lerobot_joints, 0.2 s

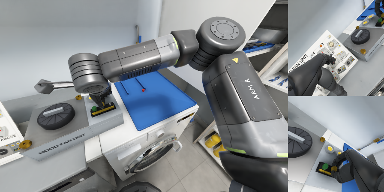R joints 127 14 -102 107 79 -78 95, 468 34 135, 0 0 -100, 100 2 0, 11, tips 15 33 124, 24 59 125, 6 60 125, -10 42 56, -22 42 51. L joints 126 100 -76 124 97 -92 20, 331 422 204, 0 0 -100, -100 9 0, 96, tips 15 12 123, 21 -106 124, 4 -106 125, -13 -107 122, -28 -104 102. Torso joints 204. Base. Head -20 35. Camera 142 -28 445, 69 -28 -67, -34 -94 5
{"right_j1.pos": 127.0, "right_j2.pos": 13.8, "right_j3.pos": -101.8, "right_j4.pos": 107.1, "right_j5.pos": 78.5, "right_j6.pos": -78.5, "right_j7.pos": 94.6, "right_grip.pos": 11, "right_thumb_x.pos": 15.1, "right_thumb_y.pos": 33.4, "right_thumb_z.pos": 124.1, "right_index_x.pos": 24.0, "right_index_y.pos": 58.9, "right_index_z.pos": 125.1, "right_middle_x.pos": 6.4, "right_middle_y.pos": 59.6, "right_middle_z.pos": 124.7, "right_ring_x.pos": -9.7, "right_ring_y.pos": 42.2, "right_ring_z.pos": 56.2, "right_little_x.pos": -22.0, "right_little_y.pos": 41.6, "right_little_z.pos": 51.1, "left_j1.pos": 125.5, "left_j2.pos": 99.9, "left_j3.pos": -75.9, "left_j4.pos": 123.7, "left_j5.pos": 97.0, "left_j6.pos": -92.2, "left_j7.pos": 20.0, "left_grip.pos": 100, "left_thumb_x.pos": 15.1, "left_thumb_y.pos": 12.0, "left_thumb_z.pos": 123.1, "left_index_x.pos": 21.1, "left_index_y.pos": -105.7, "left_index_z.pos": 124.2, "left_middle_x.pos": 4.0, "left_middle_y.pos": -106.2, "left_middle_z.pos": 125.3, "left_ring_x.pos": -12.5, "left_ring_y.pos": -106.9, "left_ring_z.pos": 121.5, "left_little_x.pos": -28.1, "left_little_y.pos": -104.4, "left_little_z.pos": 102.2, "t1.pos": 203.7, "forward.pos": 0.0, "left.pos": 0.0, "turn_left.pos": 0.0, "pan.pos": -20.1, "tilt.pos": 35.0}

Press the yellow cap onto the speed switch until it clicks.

{"right_j1.pos": 126.6, "right_j2.pos": 13.9, "right_j3.pos": -102.2, "right_j4.pos": 107.5, "right_j5.pos": 77.9, "right_j6.pos": -78.3, "right_j7.pos": 95.1, "right_grip.pos": 0, "right_thumb_x.pos": 16.6, "right_thumb_y.pos": 48.1, "right_thumb_z.pos": 119.7, "right_index_x.pos": 21.8, "right_index_y.pos": 50.9, "right_index_z.pos": 122.7, "right_middle_x.pos": 5.6, "right_middle_y.pos": 52.2, "right_middle_z.pos": 121.4, "right_ring_x.pos": -9.8, "right_ring_y.pos": 42.3, "right_ring_z.pos": 56.0, "right_little_x.pos": -21.6, "right_little_y.pos": 41.6, "right_little_z.pos": 51.0, "left_j1.pos": 125.5, "left_j2.pos": 99.9, "left_j3.pos": -75.9, "left_j4.pos": 123.7, "left_j5.pos": 97.0, "left_j6.pos": -92.2, "left_j7.pos": 20.0, "left_grip.pos": 100, "left_thumb_x.pos": 15.1, "left_thumb_y.pos": 12.0, "left_thumb_z.pos": 123.1, "left_index_x.pos": 21.1, "left_index_y.pos": -105.6, "left_index_z.pos": 124.2, "left_middle_x.pos": 4.0, "left_middle_y.pos": -106.2, "left_middle_z.pos": 125.3, "left_ring_x.pos": -12.5, "left_ring_y.pos": -106.9, "left_ring_z.pos": 121.5, "left_little_x.pos": -28.1, "left_little_y.pos": -104.4, "left_little_z.pos": 102.2, "t1.pos": 203.7, "forward.pos": 0.0, "left.pos": -0.1, "turn_left.pos": 0.0, "pan.pos": -20.0, "tilt.pos": 35.0}
